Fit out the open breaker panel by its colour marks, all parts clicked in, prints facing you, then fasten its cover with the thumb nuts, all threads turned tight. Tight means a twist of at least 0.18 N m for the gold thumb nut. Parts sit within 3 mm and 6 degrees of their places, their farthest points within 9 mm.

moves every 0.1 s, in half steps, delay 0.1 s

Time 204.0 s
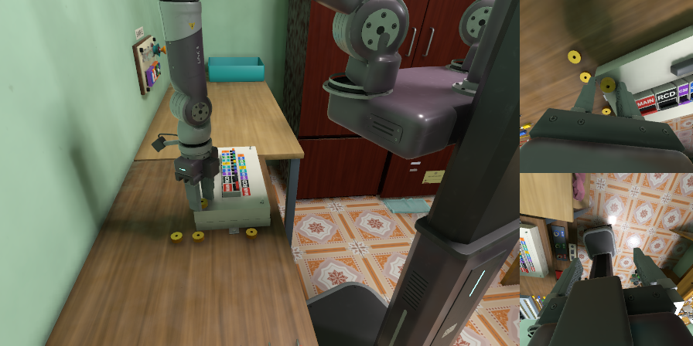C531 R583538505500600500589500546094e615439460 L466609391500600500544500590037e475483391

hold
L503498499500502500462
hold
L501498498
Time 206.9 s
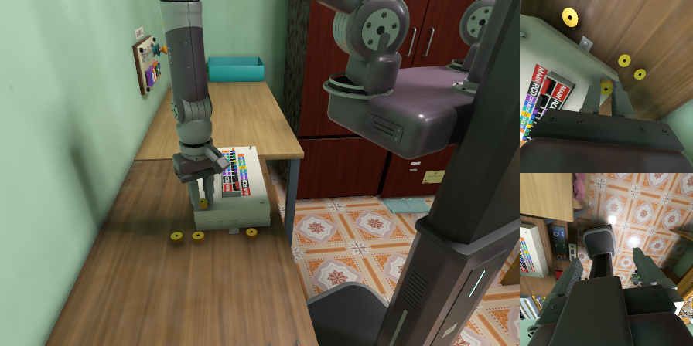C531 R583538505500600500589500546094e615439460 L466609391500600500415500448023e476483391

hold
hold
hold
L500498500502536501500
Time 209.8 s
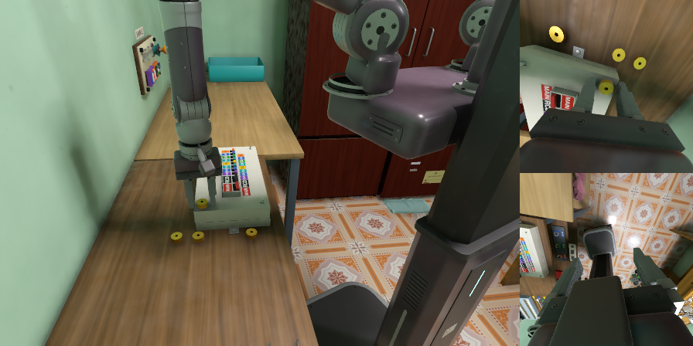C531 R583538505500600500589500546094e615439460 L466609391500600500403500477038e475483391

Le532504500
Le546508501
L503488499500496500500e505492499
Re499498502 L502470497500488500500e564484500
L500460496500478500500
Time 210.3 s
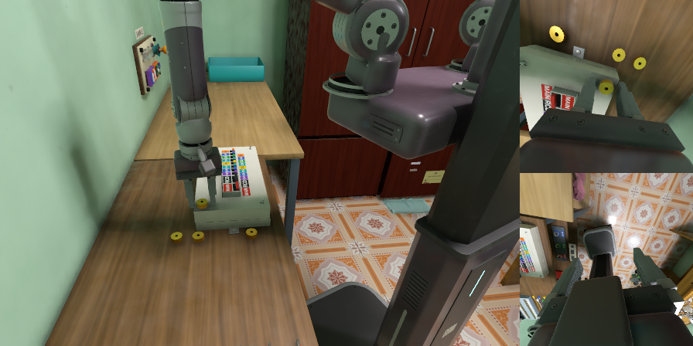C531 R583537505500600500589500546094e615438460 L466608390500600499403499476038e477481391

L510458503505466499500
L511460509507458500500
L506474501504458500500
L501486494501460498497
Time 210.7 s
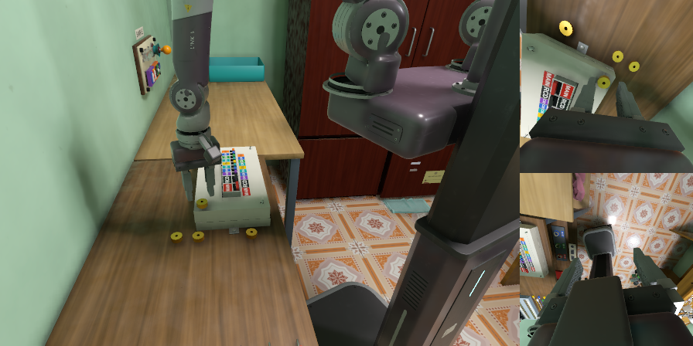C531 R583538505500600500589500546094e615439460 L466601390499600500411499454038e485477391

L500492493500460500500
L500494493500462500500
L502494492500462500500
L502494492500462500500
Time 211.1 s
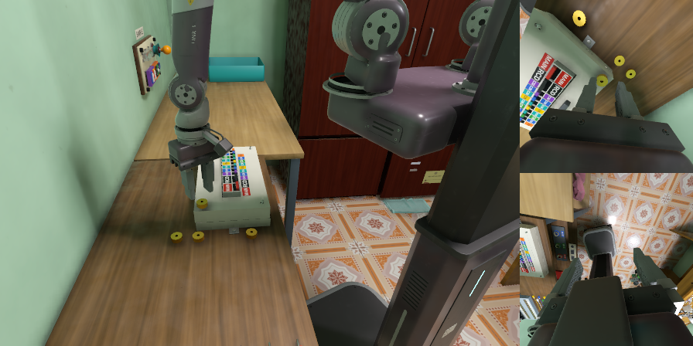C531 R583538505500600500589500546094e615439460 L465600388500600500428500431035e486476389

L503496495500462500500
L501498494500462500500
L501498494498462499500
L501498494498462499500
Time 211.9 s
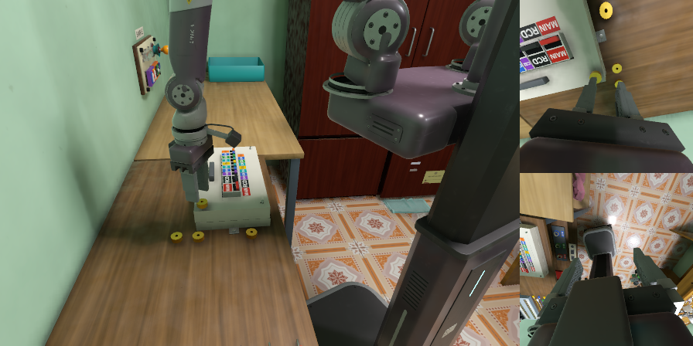C531 R583538505500600500589500546094e615439460 L465599385500600499476499403035e486476388

L501500494500462500500
L501502494500462500500
L502502492500462500500
L502502492500462500500
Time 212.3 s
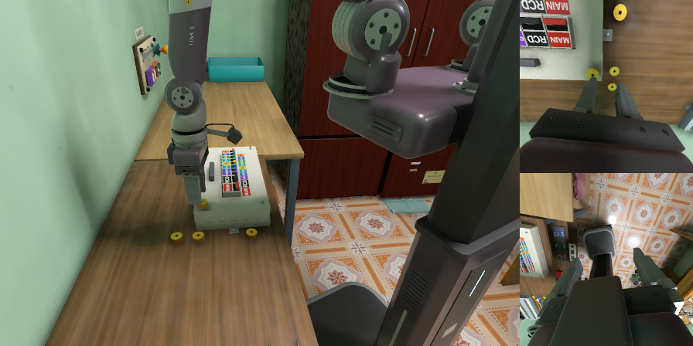C531 R583538505500600500589500546094e615439460 L465600384500600500505500400035e486477386

L501502494500464500500
L501504494499464502500
L501504494499462502500
L503504495500462500500
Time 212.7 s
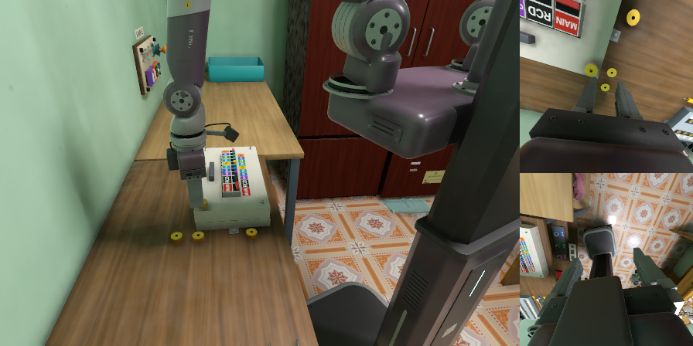C531 R583538505500600500589500546094e615439460 L465601382500600500535500406035e485478385

L501504494500462500500
L502506492500462500500
L502508492500462500500
L501508494500462500500
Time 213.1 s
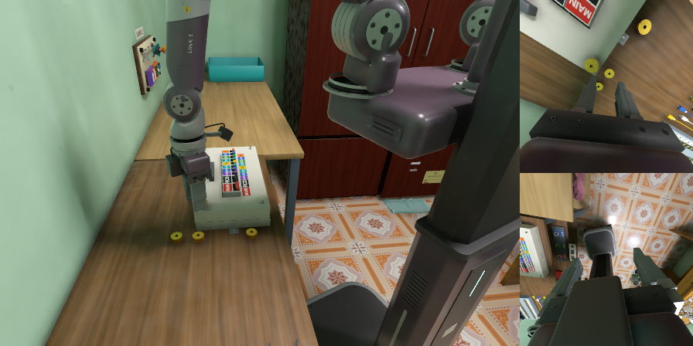C531 R583538505500600500589500546094e615439460 L465603381500600500560500420035e484479384

L501510494499462502500
L501512494499464502500
L501514494500464500500
L501518494500462500500
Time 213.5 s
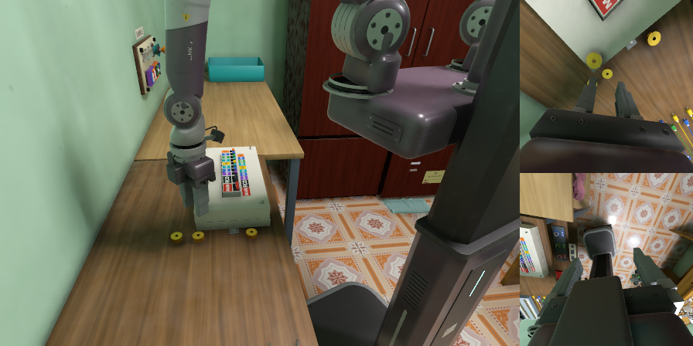C531 R583538505500600500589500546094e615439460 L465606380500600500578500437035e483482383

L501526494498462499500
L501532494500468500500
L503538495500478500500
L504532498499486502500
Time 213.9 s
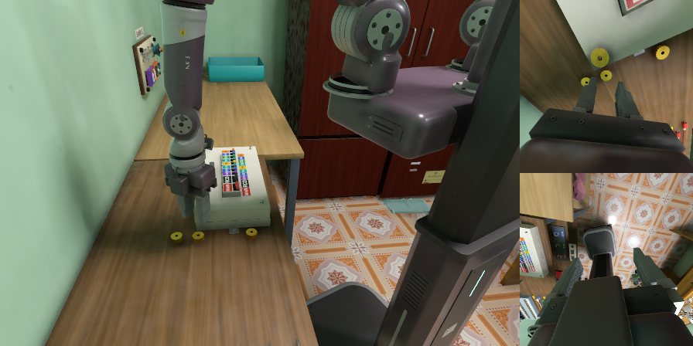C531 R583538505500600500589500546094e615439460 L464612379501600500591499459035e481489381

L503514499
hold
hold
hold
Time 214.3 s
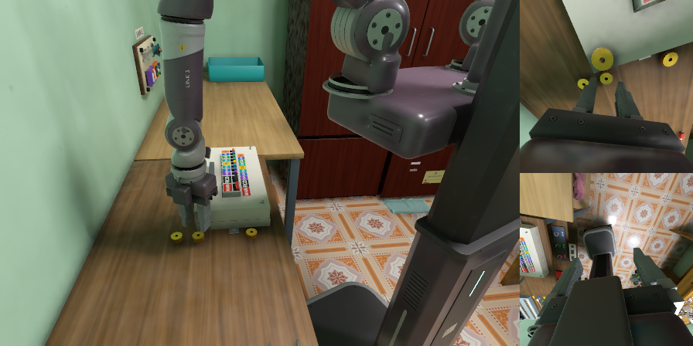C531 R583538505500600500589500546094e615439460 L464615378500600500593500462035e480490381

L502518501
L502540501500502500500
L502546501
L503540499
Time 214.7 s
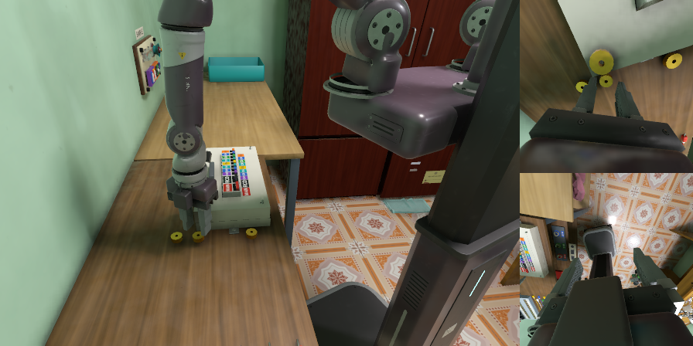C531 R583538505500600500589500546094e615439460 L464621378500600500592499462035e478497381

L504522500
hold
L502498501
L500498500500500500465
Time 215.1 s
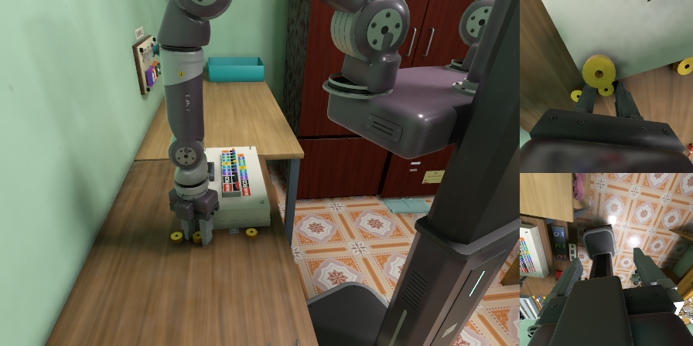C531 R583538505500600500589500546094e615439460 L465625379500600500592500462035e478500381

hold
hold
L503498499
hold
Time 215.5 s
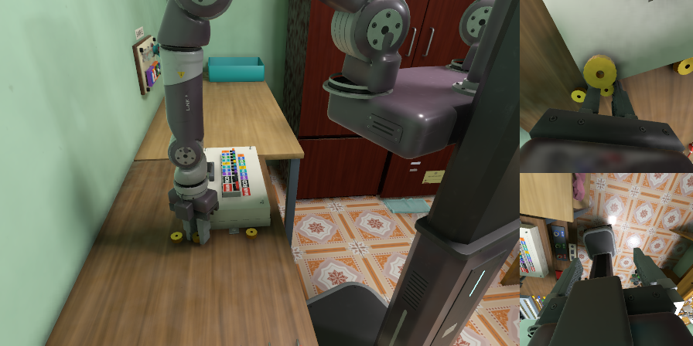C531 R583538505500600500589500546094e615439460 L465625379500600500592500462024e478500381

hold
L503478499
L503454499
L502428501
L501410505500498500500
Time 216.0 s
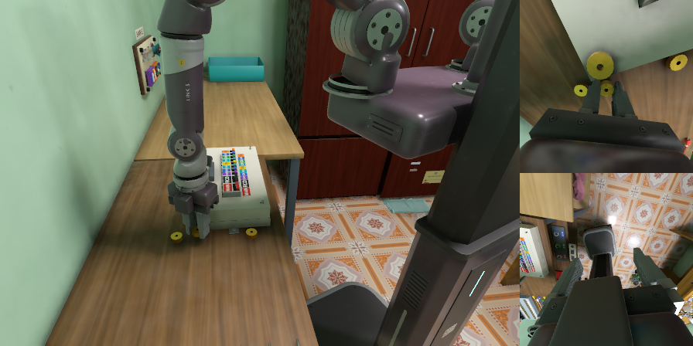C531 R583538505500600500589500546094e615439460 L465617379500600500592500462024e480492382

L507402520501496498500
L513406538501492498500
L522426561501488498500
L527450580501484498500
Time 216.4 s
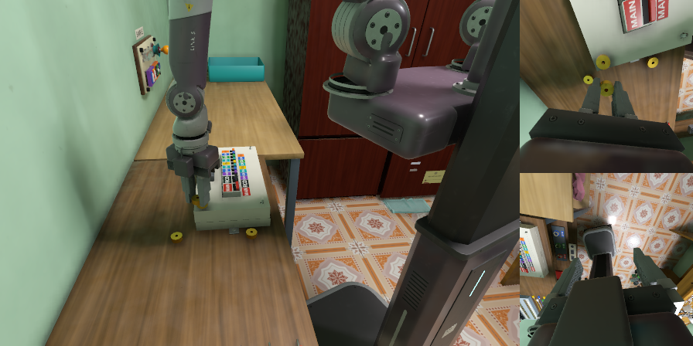C531 R583538505500600500589500546094e615439460 L467598386500600500594500467024e487474389

L531476594500482500500
L533494600500480500500
L533506602500478500500
L534510601501480498500
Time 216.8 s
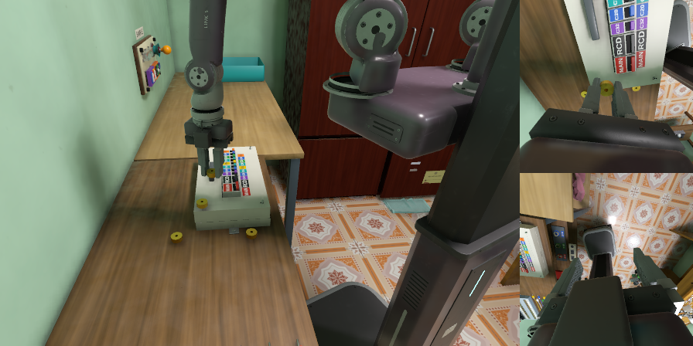C531 R583538505500600500589500546094e615439460 L473596407500600499598500481024e490471404

L534510601503480499500
L534510601502480501500
L532510601502480501500
L532510601502478501500
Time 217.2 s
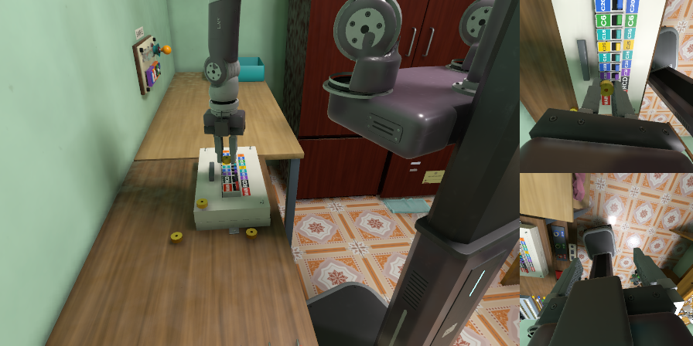C531 R583538505500600500589500546094e615439460 L479598428500600499600500495024e494474421

L534510601500478500500
L533510602500480500500
L533512602503480499500
L534512601503480499500
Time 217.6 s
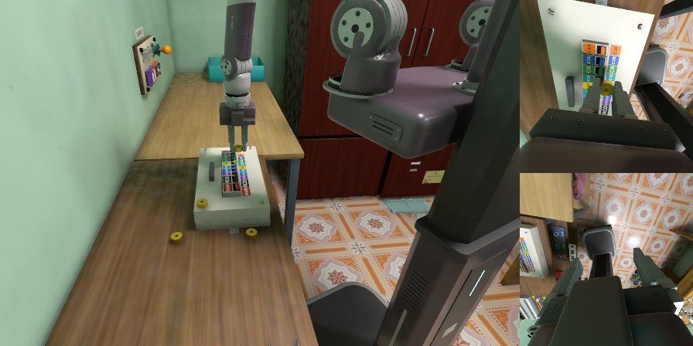C531 R583538505500600500589500546094e615439460 L486601450500600499599500511024e501477437

L532514597502480501500
L530518589502482501500
L524520567503486499500
L514518543503490499500
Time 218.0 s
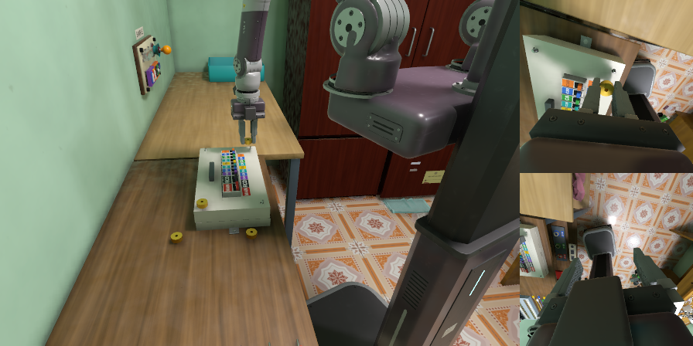C531 R583538505500600500589500546094e615439460 L492605468500600500597500523024e507483448

L509512521
hold
L503500499500500500500
L501498498
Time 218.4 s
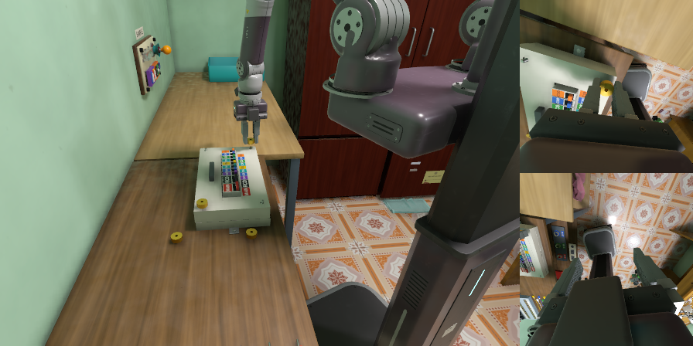C531 R583538505500600500589500546094e615439460 L493606471500600500597500525024e508485450

hold
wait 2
L499498497
hold
hold
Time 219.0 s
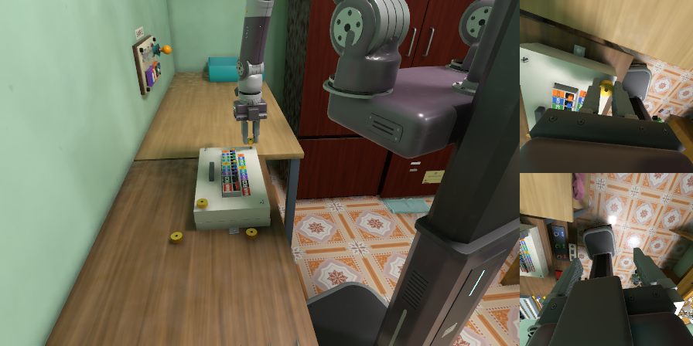C531 R583538505500600500589500546094e615439460 L492606471500600500597500525024e507485450

hold
L501502498
L502504497
L503506495
L503506495
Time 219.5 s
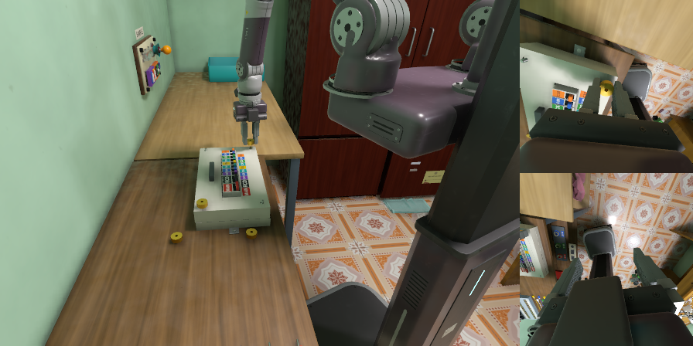C531 R583538505500600500589500546094e615439460 L492607471500600500597500525024e507486450

L502506497
L502506497
L504506498
L503506499
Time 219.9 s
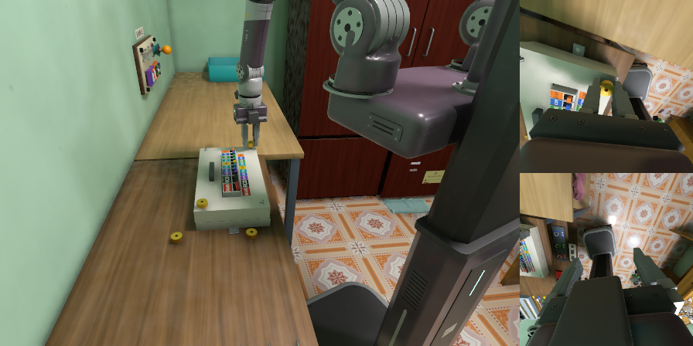C531 R583538505500600500589500546094e615439460 L493609470500600500597500525024e507487450

L501504498
hold
hold
L501500498
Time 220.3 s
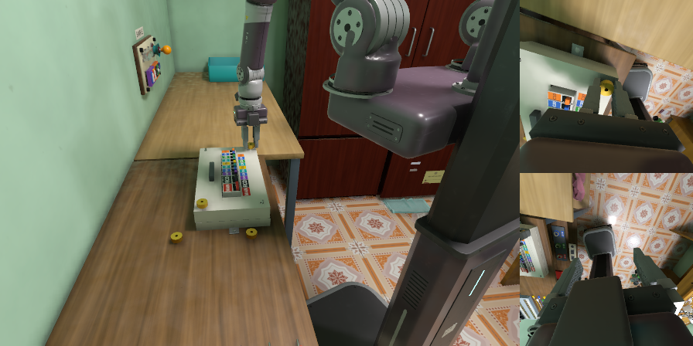C531 R583538505500600500589500546094e615439460 L493610470500600500597500525023e507488450

L500502500500508500500
L500502500500546500500
L501502498501586498500
L501502498501606498500
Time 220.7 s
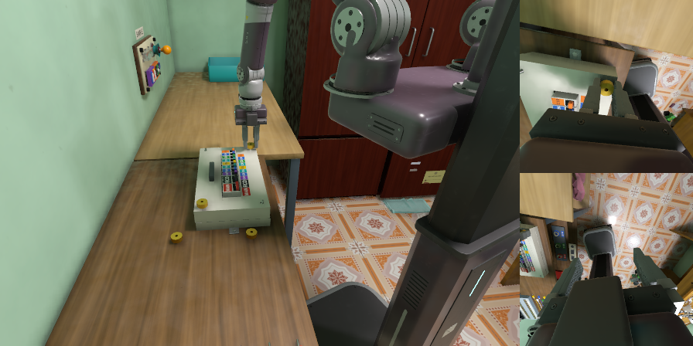C531 R583538505500600500589500546094e615439460 L493610470500600500600500494023e507488450

L501502498501610498500
L501502498501612498500
L500502500501612498500
L500502500501610498500
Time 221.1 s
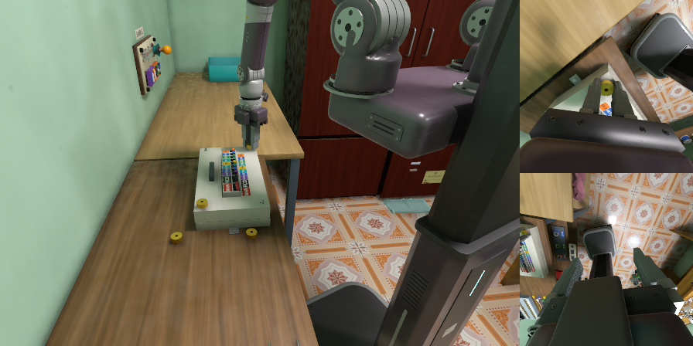C531 R583538505500600500589500546094e615439460 L493610470500600500564500423023e507488450

L500502500501610498500
L500502500501612498500
L500502500500612500500
L500502500500610500500
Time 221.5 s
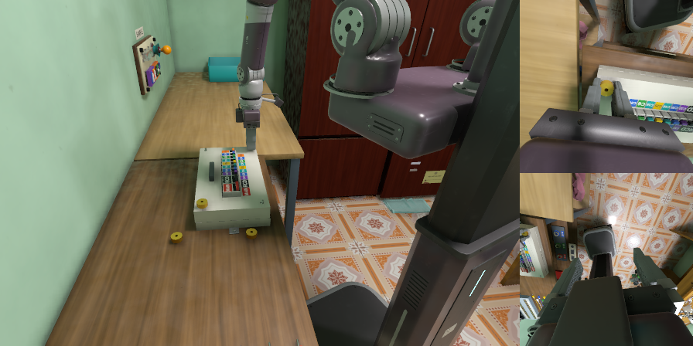C531 R583538505500600500589500546094e615439460 L493610470500600500489500401023e507488450

L500502500501612498500
L500502500501612498500
L499502502501612498500
L499502502501610498500
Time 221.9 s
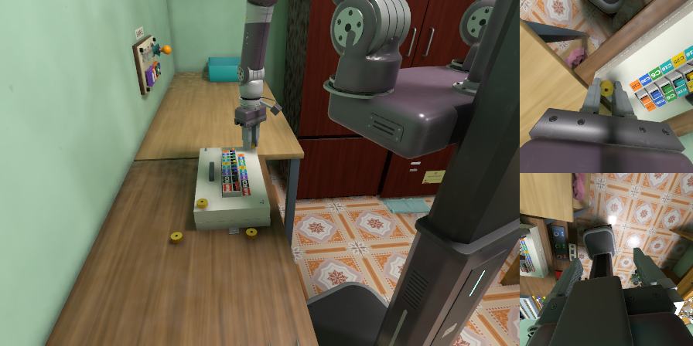C531 R583538505500600500589500546094e615439460 L493610470500600499421500439022e507488450

L499502502501612498500
L499502502503612499500
L499502502503612499500
L499502502501610498500
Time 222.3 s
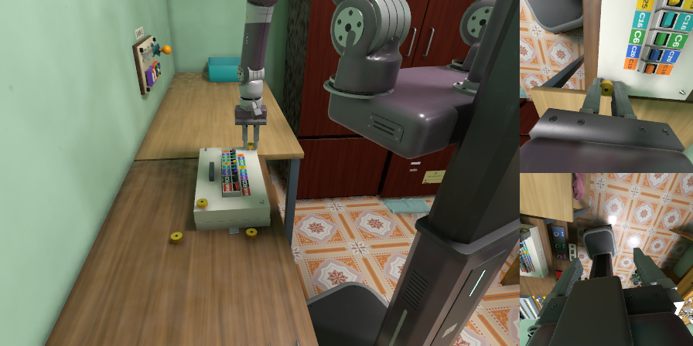C531 R583538505500600500589500546094e615439460 L493610470500600500401500516022e507488450

L501502503501610498500
L502500501501612498500
L502500501501612498500
L502500501501612498500
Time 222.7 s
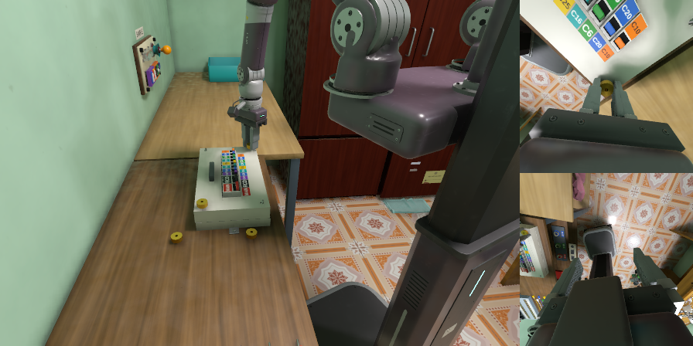C531 R583538505500600500589500546094e615439460 L493610470499600500443500582022e507488450

L502500501501612498500
L502500501501612498500
L502500501501610498500
L502500501501610498500
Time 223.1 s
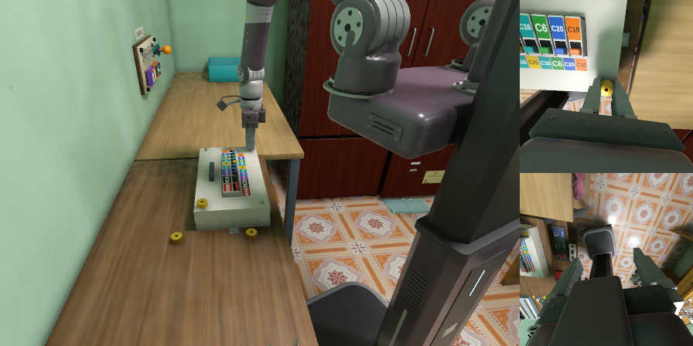C531 R583538505500600500589500546094e615439460 L493610470499600500521500598022e507488450

L502500501501604498500
L502500501501566498500
L503500499501524498500
hold
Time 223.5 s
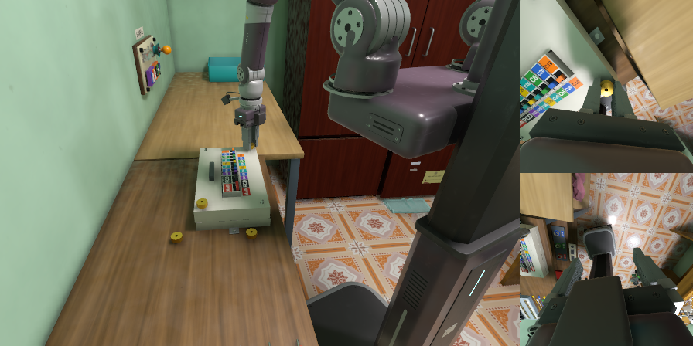C531 R583538505500600500589500546094e615439460 L493610470500600500565500576022e507488450

hold
L503500499501500498515
hold
hold
hold
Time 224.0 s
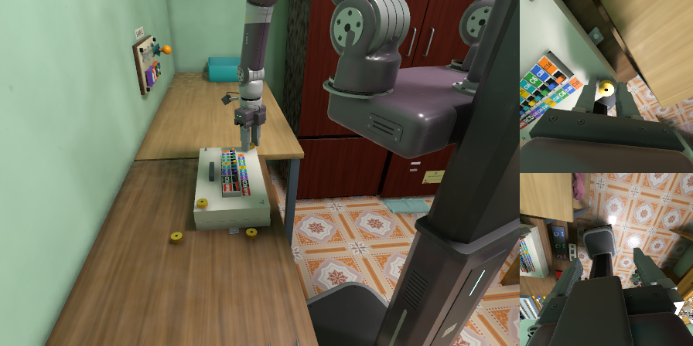C531 R583538505500600500589500546094e615439460 L493611470500600500565500576037e507488450

L500498500500494500500
L500498500500458500500
L501498498500416500500
L501498498499396502500
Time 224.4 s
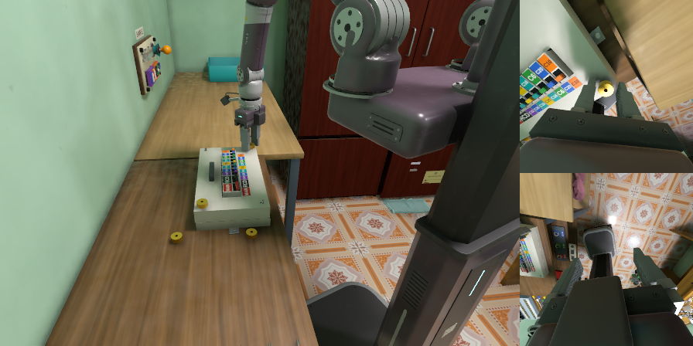C531 R583538505500600500589500546094e615439460 L493611470501600500547500588037e507488450

L501498498499394502500
L501498498499394502500
L501498498499394502500
L501498498500394500500
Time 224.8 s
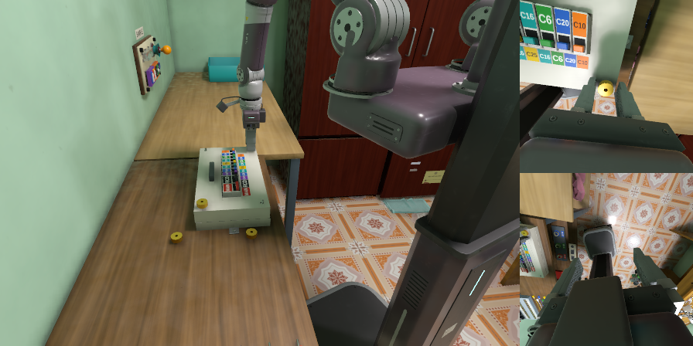C531 R583538505500600500589500546094e615439460 L493610470500600500472500596037e507488450

L503498499500394500500
L501498498499392502500
L501500498499394502500
L501500498499394502500
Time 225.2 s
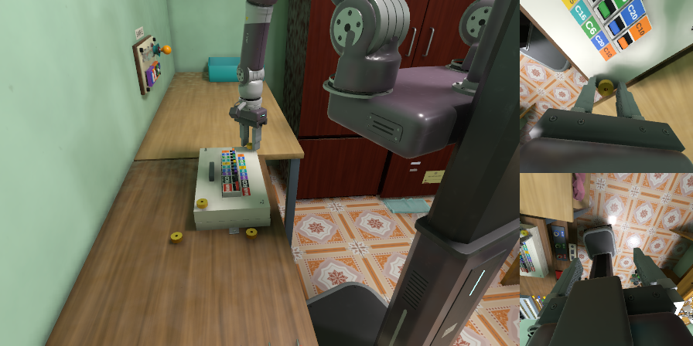C531 R583538505500600500589500546094e615439460 L493610470500600500412500547037e507488450

L503498499500394500500
L503498499500394500500
L501498498500394500500
L501498498499394502500
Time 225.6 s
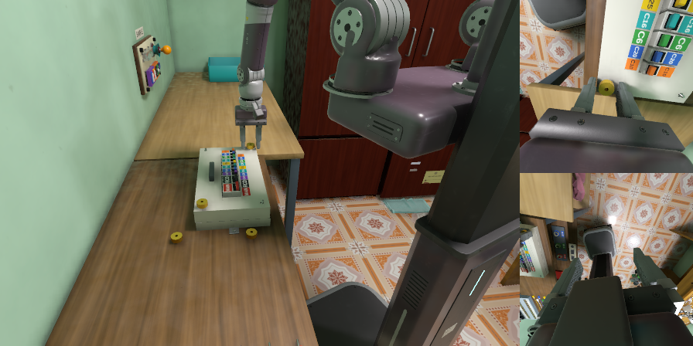C531 R583538505500600500589500546094e615439460 L493611470500600500407500463037e507488450

L501498498499392502500
L501498498500394500500
L501498498500394500500
L501498498499394502500
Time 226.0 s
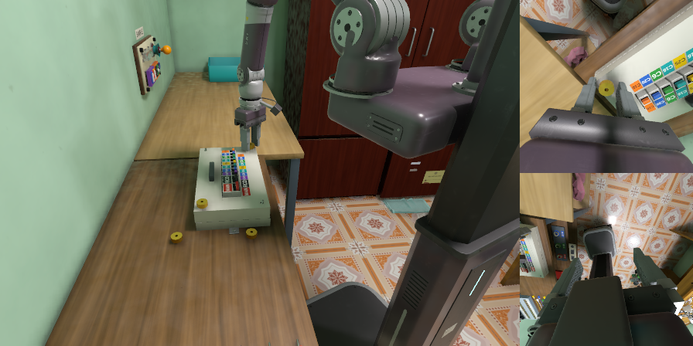C531 R583538505500600500589500546094e615439460 L493610470500600500452500412037e507488450

L503498499499394502500
L503498499500394500500
L501498498500394500500
L501500498499394502500
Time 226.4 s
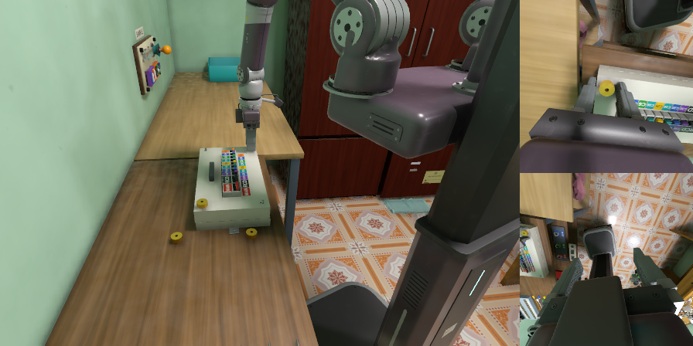C531 R583538505500600500589500546094e615439460 L493610470501600500528499404037e507488450

L501500498499394502500
L501498498499392502500
L501498498499392502500
L503498499501394503500
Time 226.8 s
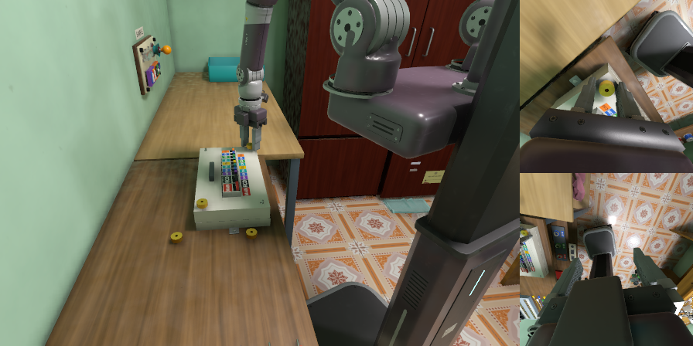C531 R583538505500600500589500546094e615439460 L493611470500600499592499462037e507488450

L503498499502402501500
L501498498500438500500
L501498498500476500500
hold
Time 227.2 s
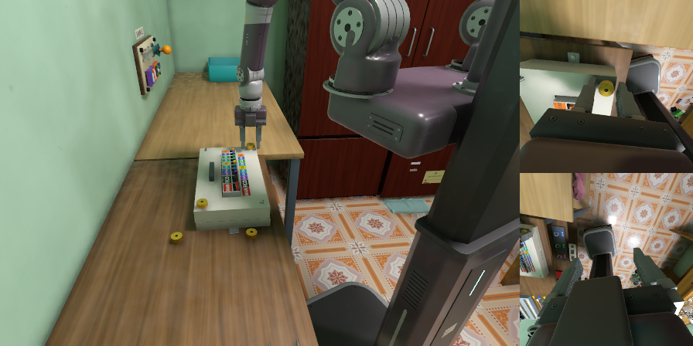C531 R583538505500600500589500546094e615439460 L493611470501600500600499508037e507488450

hold
L501498498500502500462
hold
hold
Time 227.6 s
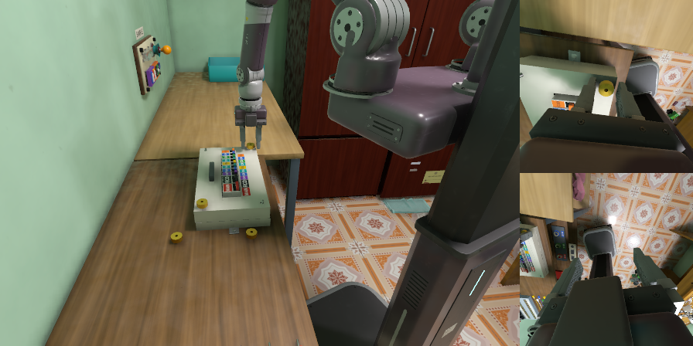C531 R583538505500600500589500546094e615439460 L493610470501600500600499508023e507488450

hold
L501498498500506500500
L501498498500544500500
L501498498500584500500
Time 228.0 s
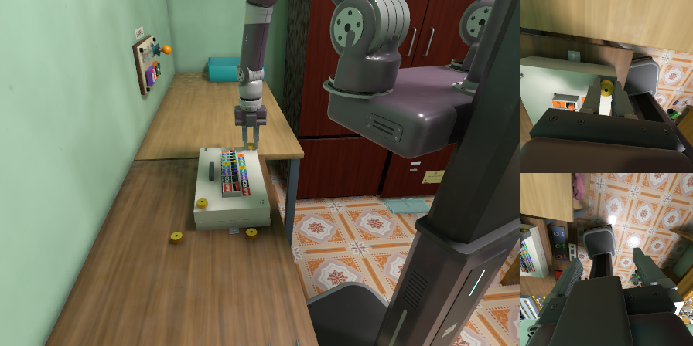C531 R583538505500600500589500546094e615439460 L493610470501600500600499503022e507488450

L501498498500602500500
L500498500501604498500
L500498500501606498500
L500498500501606498500
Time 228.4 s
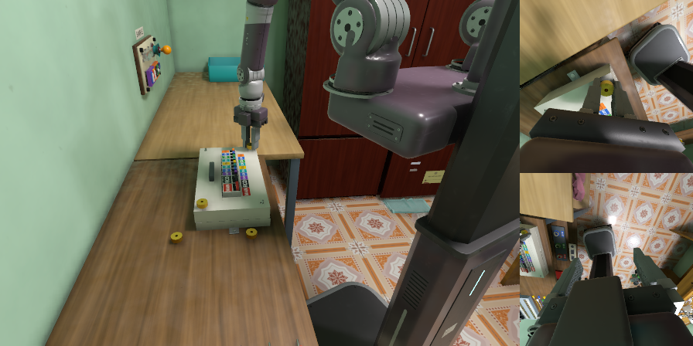C531 R583538505500600500589500546094e615439460 L493611470500600500575500434022e507488450

L500498500501606498500
L500498500501606498500
L500498500501606498500
L500498500501606498500
